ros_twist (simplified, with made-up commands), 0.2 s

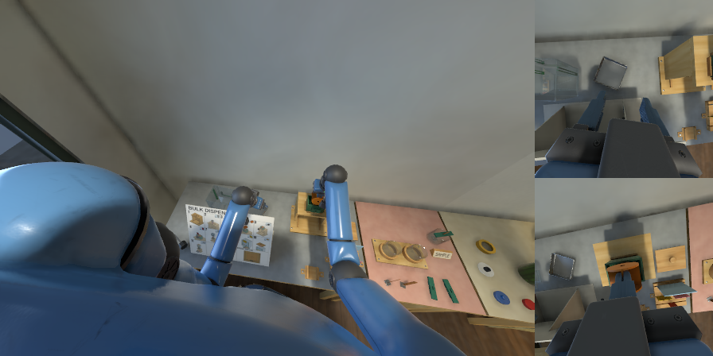R 602 -24 298, 25 7 -97, 25 -97 -1, 2. L 469 240 253, 42 0 -91, 0 -100 0, 62. Base. Camera 100 29 1003, 56 23 -79, 39 -92 0

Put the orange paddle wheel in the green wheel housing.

right_twist: {linear: {x: 0.000, y: -0.002, z: -0.032}, angular: {x: 0.00, y: 0.00, z: 0.00}}
right_gripper: {position: 0.000}
left_twist: {linear: {x: 0.000, y: 0.000, z: 0.000}, angular: {x: 0.00, y: 0.00, z: 0.00}}
left_gripper: {position: 0.062}
cmd_vel: {linear: {x: 0.000, y: 0.000}, angular: {z: 0.00}}
